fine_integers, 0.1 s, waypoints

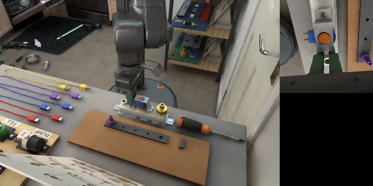R 588 -233 57, 0 0 -100, 77 -64 0, 8. Camera 1055 -367 527, -70 24 -67, 33 94 0
58755,-23343,5694,-28422,-13325,-60,805

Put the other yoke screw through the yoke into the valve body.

58742,-23355,5695,-28433,-13373,3,1805
